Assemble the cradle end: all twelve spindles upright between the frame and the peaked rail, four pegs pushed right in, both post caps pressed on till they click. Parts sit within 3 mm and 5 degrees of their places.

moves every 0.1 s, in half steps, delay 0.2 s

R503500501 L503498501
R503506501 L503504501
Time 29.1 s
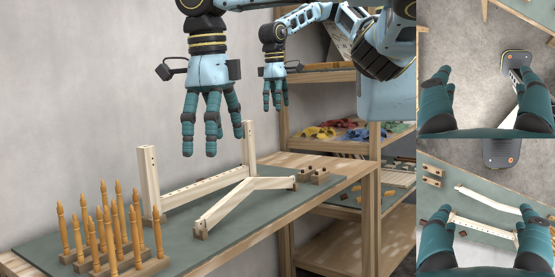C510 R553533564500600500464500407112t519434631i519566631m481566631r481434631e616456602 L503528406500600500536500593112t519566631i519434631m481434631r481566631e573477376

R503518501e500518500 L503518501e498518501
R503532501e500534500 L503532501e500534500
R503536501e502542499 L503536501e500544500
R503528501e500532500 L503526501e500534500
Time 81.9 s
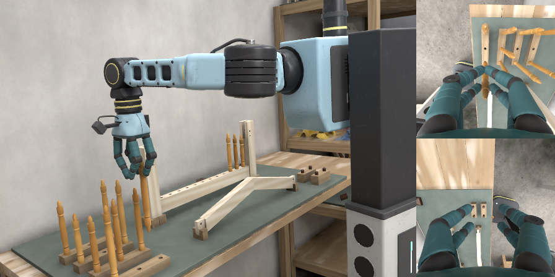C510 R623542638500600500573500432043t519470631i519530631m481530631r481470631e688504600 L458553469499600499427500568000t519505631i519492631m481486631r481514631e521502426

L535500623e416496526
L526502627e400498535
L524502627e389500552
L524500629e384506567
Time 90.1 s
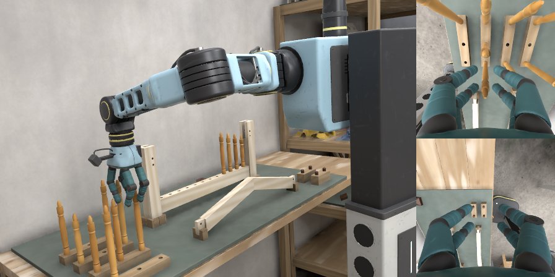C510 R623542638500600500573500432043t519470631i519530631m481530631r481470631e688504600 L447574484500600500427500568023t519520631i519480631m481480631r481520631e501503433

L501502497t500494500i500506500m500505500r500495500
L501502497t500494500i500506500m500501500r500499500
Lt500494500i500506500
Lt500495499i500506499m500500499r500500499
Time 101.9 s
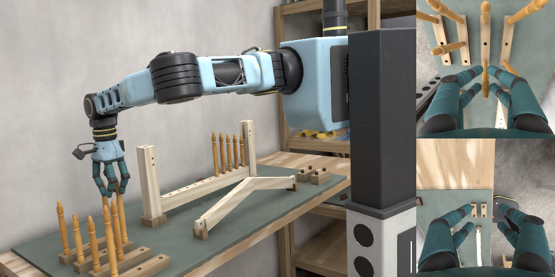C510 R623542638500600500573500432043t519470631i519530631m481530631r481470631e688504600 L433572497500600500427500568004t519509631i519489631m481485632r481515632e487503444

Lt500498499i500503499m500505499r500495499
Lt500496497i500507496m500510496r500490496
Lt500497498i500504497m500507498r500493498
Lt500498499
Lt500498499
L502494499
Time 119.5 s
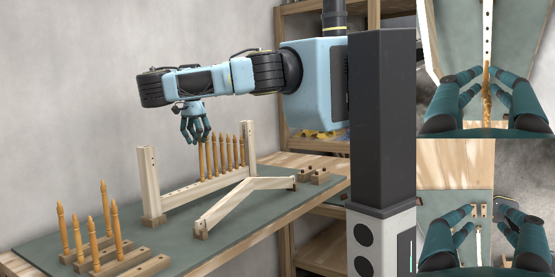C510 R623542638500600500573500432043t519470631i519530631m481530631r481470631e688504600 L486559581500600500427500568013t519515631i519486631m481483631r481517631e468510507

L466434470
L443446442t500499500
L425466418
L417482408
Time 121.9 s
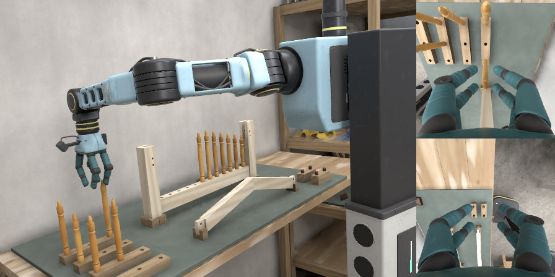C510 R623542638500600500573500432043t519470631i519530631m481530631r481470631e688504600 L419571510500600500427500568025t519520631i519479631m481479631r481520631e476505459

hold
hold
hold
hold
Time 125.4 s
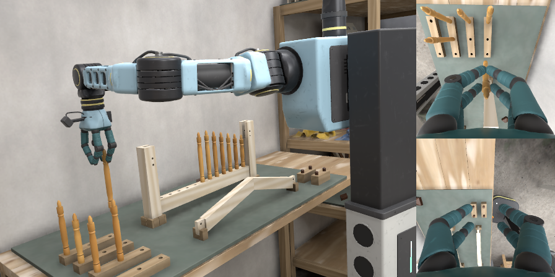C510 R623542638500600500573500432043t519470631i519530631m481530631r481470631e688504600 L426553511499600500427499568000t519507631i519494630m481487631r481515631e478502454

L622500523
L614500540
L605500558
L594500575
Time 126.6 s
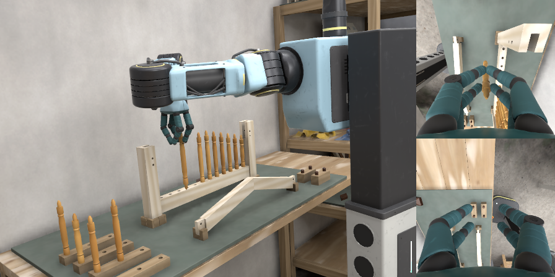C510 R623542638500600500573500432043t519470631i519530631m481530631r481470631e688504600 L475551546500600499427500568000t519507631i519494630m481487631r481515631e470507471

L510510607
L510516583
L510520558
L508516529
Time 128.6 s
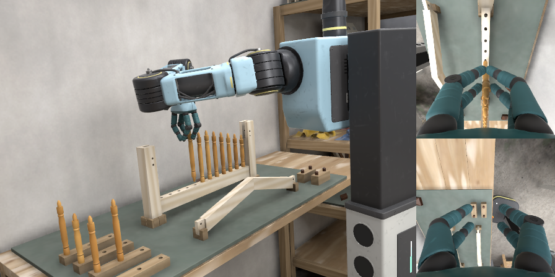C510 R623542638500600500573500432043t519470631i519530631m481530631r481470631e688504600 L479555575500600500427500568000t519507631i519494630m481487631r481515631e467511500

L502524499
L501528497
L501528496
L501520496
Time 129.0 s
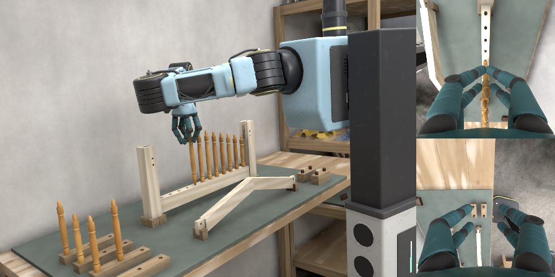C510 R623542638500600500573500432043t519470631i519530631m481530631r481470631e688504600 L479558576500600500427500568000t519507631i519494630m481487631r481515631e467513500

hold
hold
hold
hold
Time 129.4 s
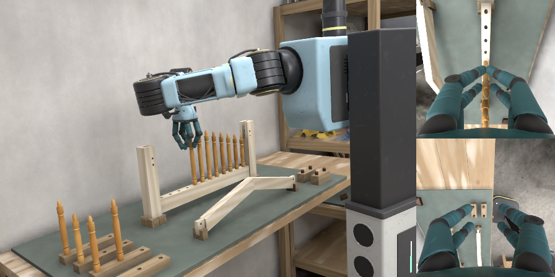C510 R623542638500600500573500432043t519470631i519530631m481530631r481470631e688504600 L479562575500600500427500568000t519507631i519494630m481487631r481515631e467514500

hold
hold
L502500499
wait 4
L499498496t500502500i500499500m500502499r500497499
L499496498t500508500i500491500m500497499r500502499
L499490496t500512501i500486501m500493500r500505500
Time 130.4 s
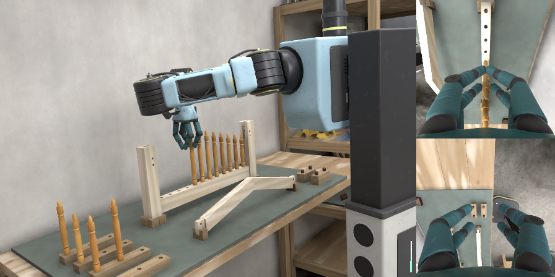C510 R623542638500600500573500432043t519470631i519530631m481530631r481470631e688504600 L479562575500600500427500568000t519507631i519494630m481487631r481515631e467514500

L498464494t500510501m500493500r500505500
L494438483t500506500
L481430454i500497500
L468440422
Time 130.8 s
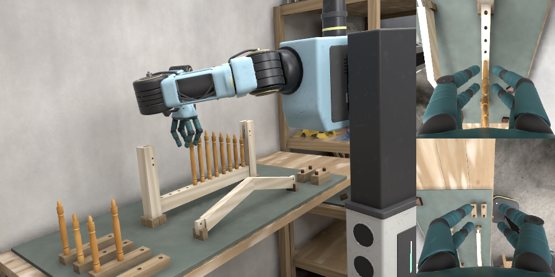C510 R623542638500600500573500432043t519470631i519530631m481530631r481470631e688504600 L479558575500600500427500568021t519519631i519482631m481481631r481520631e467513500

L457460396
L452476383
L449484380
L451488379
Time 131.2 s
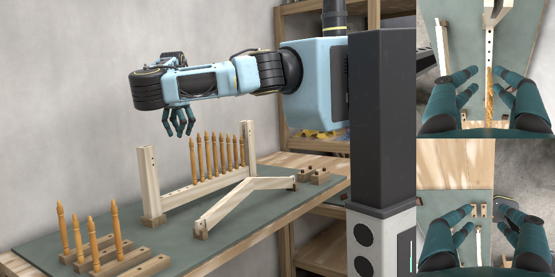C510 R623542638500600500573500432043t519470631i519530631m481530631r481470631e688504600 L473548561499600501427499568024t519520631i519480631m481479631r481521631e467509489

L451490379
L452492377
L450492378
L450494378e559480409
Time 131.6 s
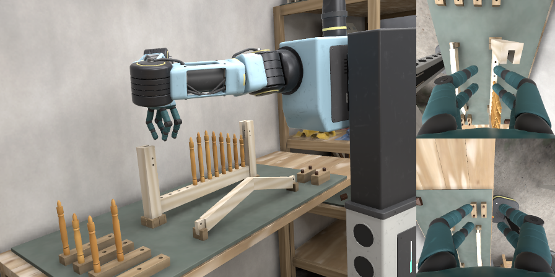C510 R623542638500600500573500432043t519470631i519530631m481530631r481470631e688504600 L464546540500600501427499568025t519521631i519480631m481479631r481521631e472505467

L451498379e559490422
L451504379e561490432
L452512381
L452520381
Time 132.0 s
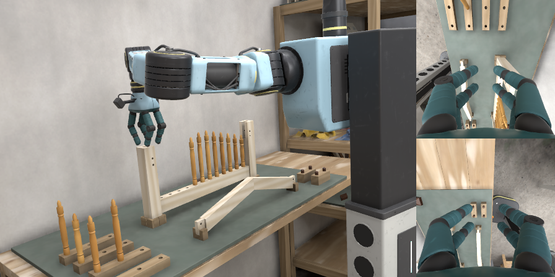C510 R623542638500600500573500432043t519470631i519530631m481530631r481470631e688504600 L455545518500600501427499568025t519521631i519480631m481479631r481521631e483501449

L452530383
L453536385
L456540386e539500473
L456544388
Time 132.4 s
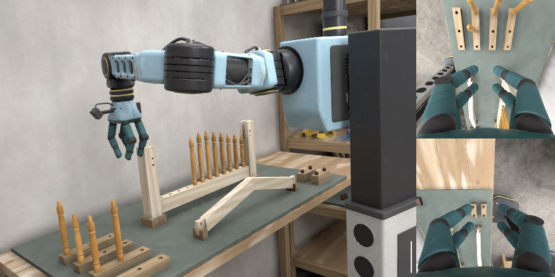C510 R623542638500600500573500432043t519470631i519530631m481530631r481470631e688504600 L446550497500600501427500568025t519521631i519480631m481479631r481521631e494499439

L460552399
L466564415
L478576444
L490582472
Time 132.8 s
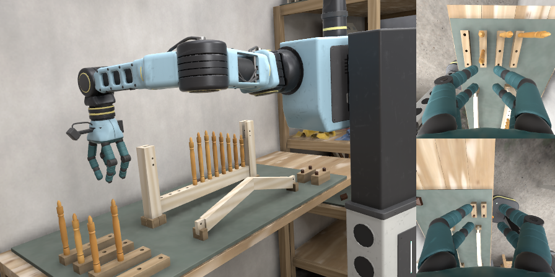C510 R623542638500600500573500432043t519470631i519530631m481530631r481470631e688504600 L438558477501600501427500568025t519521631i519480631m481479631r481521631e500499434

L497578492e487510507
L500566500e487512507
L502542499e494512502
Le498504501
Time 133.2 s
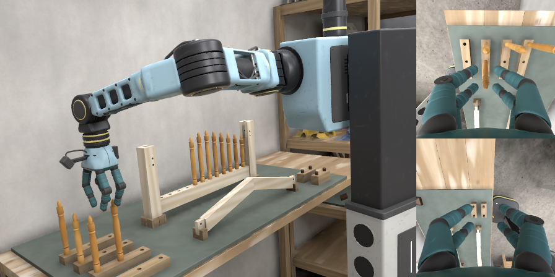C510 R623542638500600500573500432043t519470631i519530631m481530631r481470631e688504600 L436573472501600500427500568025t519521631i519480631m481479631r481521631e500500434

L502504499
hold
hold
hold
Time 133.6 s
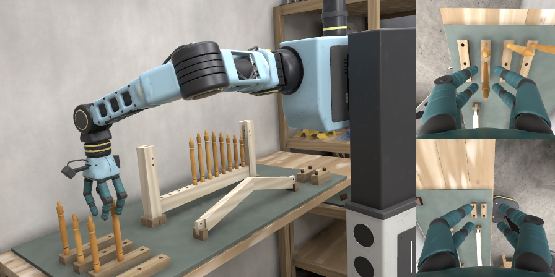C510 R623542638500600500573500432043t519470631i519530631m481530631r481470631e688504600 L436577472500600500427500568025t519521631i519480631m481479631r481521631e499501435

hold
hold
L503498501
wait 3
L502500499t500496500i500506500m500505500r500495500
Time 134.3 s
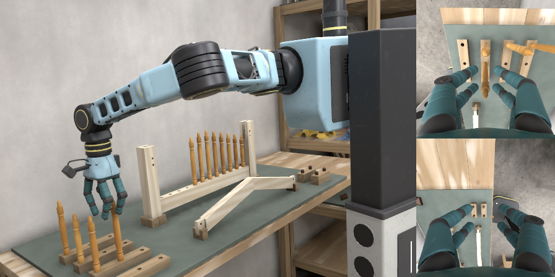C510 R623542638500600500573500432043t519470631i519530631m481530631r481470631e688504600 L436577472500600500427500568025t519521631i519480631m481479631r481521631e499501435

L502502499
Lt500496500i500506500m500505500r500495500
L502502499t500496500i500506500m500505500r500495500
Lt500496500i500506500m500505500r500495500
Lt500496500i500506500m500503500r500498500
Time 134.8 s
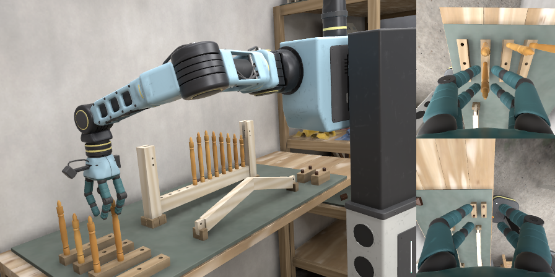C510 R623542638500600500573500432043t519470631i519530631m481530631r481470631e688504600 L436577472500600500427500568015t519517631i519485631m481483631r481516631e499501435

Lt500496501i500506500m500500499r500501500
Lt500496500i500506499m500500499
Lt500495500i500504500
Lt500494500
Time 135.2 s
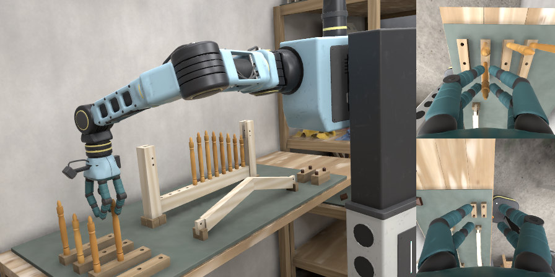C510 R623542638500600500573500432043t519470631i519530631m481530631r481470631e688504600 L436577472500600500427500568004t519512631i519492631m481485632r481515632e499501435

Lt500499499i500501499m500502499r500497499
Lt500497498i500507497m500507498r500492498
Lt500498498i500506497m500505499r500494498
hold
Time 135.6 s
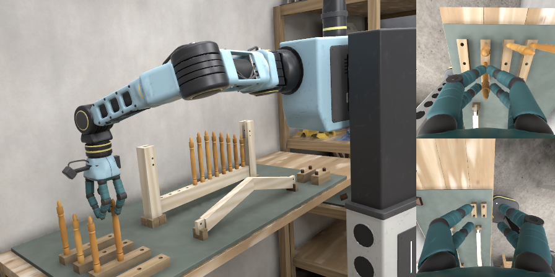C510 R623542638500600500573500432043t519470631i519530631m481530631r481470631e688504600 L436577472500600500427500568000t519508631i519494631m481485631r481515631e499501435

L502494499r500495498
L502486499
L502460499m500505498
L502432499
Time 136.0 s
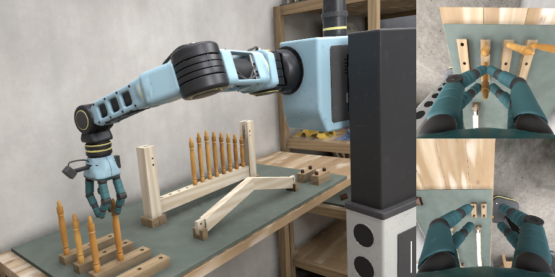C510 R623542638500600500573500432043t519470631i519530631m481530631r481470631e688504600 L436577472500600500427500568000t519508631i519495631m481485631r481514631e499501435

L504404501e513492493
L510392509e513494493
L526408538t500498499i500504498e504496499
L543436568e493498505
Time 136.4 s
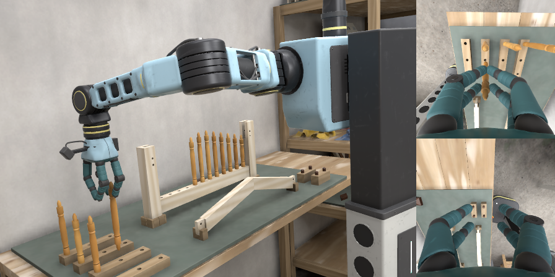C510 R623542638500600500573500432043t519470631i519530631m481530631r481470631e688504600 L436564473499600500427499568000t519508631i519495631m481486631r481514631e501499434

L556466593
L564486603i500503498
L566496608t500498499
L568500608
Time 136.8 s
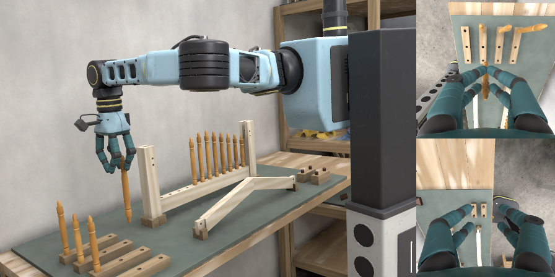C510 R623542638500600500573500432043t519470631i519530631m481530631r481470631e688504600 L443553485499600500427499568000t519508631i519496631m481486631r481514631e501499434

L568500610e454510531
L568500608e446514540
L568500608e441516548
L568500608
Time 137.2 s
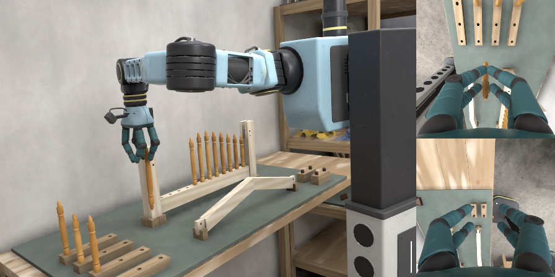C510 R623542638500600500573500432043t519470631i519530631m481530631r481470631e688504600 L455553505499600499427500568000t519508630i519495630m481486631r481514631e495499438

L568500610
L566498608
L558500611
L547500615
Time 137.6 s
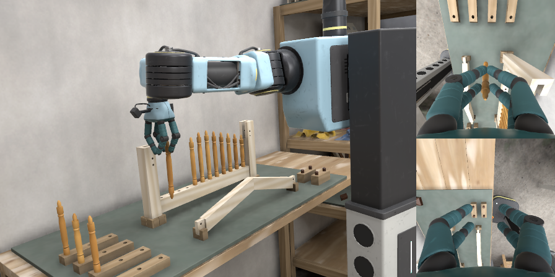C510 R623542638500600500573500432043t519470631i519530631m481530631r481470631e688504600 L467553525499600499427500568000t519508630i519495630m481486631r481514631e483501448

L529502619
L511504621
L495508618
L488510610
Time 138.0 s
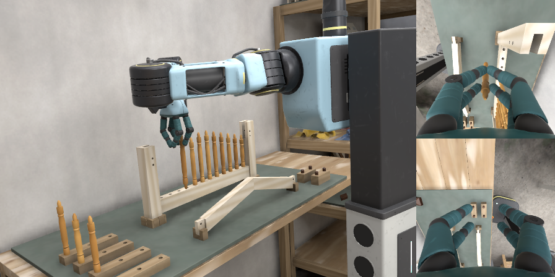C510 R623542638500600500573500432043t519470631i519530631m481530631r481470631e688504600 L474553546500600499427500568000t519508630i519495630m481486631r481514631e471506468

L491516588
L499520562e496506561
L502516531
hold
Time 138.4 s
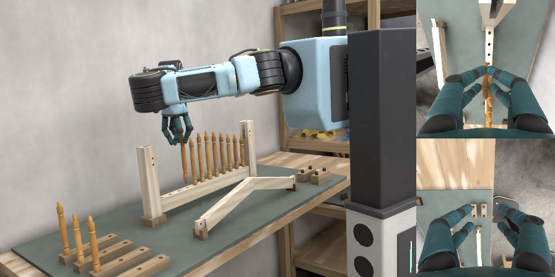C510 R623542638500600500573500432043t519470631i519530631m481530631r481470631e688504600 L472556565501600499427501568000t519508630i519495630m481486631r481514631e467510488

hold
hold
hold
hold
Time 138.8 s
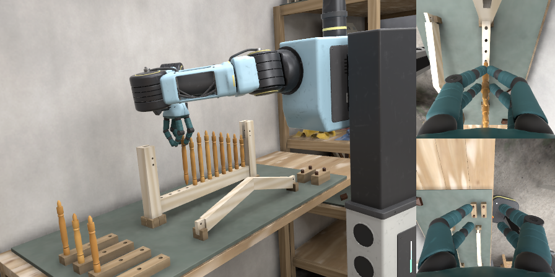C510 R623542638500600500573500432043t519470631i519530631m481530631r481470631e688504600 L473557568500600500427500568000t519508630i519495630m481486631r481514631e467510492

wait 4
L499504496
L501508496
L501518496
L501524497
